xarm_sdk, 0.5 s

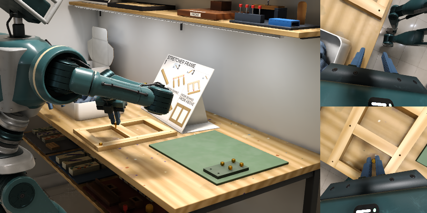R 396 -30 879, 36 21 -91, 52 -85 1, 12. L 322 293 889, 0 -42 -91, -100 -1 0, 50. Base. Camera -669 -1429 1445, 66 70 -28, 73 -68 1
right.set_servo_cartesian([396.5, -29.8, 878.7, 179.6, -24.6, 31.6])
right.set_gripper_position(91)
left.set_servo_cartesian([321.9, 292.9, 888.9, -180.0, -24.7, -89.6])
left.set_gripper_position(385)
base.move(0.0, 0.0, 0.0)

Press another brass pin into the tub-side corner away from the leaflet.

right.set_servo_cartesian([339.8, 84.7, 879.2, 180.1, -24.7, 47.8])
right.set_gripper_position(0)
left.set_servo_cartesian([321.9, 292.9, 889.1, -180.0, -24.8, -89.6])
base.move(0.1, 0.0, 0.0)
